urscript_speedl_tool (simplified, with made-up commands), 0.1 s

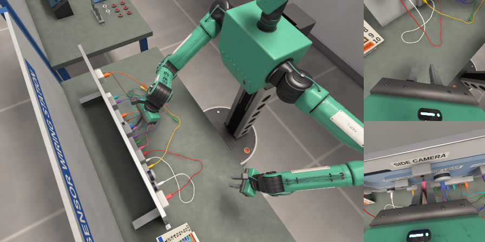R -168 897 461, -52 79 -31, -50 1 87, 11. L 270 1033 247, -54 81 22, 37 0 93, 28. Base. Camera 1216, 3 88 48, 100 -3 0

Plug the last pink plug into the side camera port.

right: speedl(in_tool([0.023, -0.002, 0.015, 0.00, 0.00, 0.00]), a=5)
right: rq_move(255)
left: speedl(in_tool([0.000, 0.000, 0.000, 0.00, 0.00, 0.00]), a=5)
left: rq_move(191)
set_base([0.000, 0.000, 0.00])
